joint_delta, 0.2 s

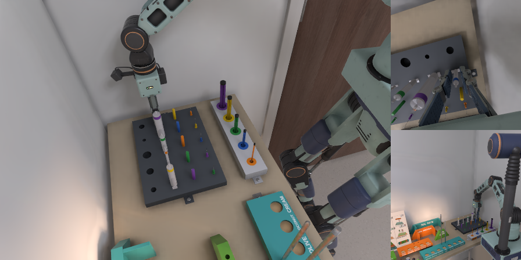R joints 19 63 13 66 -15 52 -14, 646 -127 32, 0 0 -100, 19 -98 0, 23. Torso joints 393. Base. Camera 538 466 608, -1 -67 -75, -99 9 -6

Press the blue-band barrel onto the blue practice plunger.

R500499500501500499500500
